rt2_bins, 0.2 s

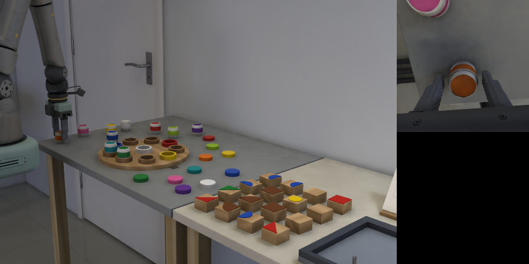R 313 149 32, 0 0 -100, 0 -100 0, 53. Camera -478 -1511 522, 63 73 -26, 75 -66 0

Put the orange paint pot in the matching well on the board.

0 128 128 128 128 128 128 198
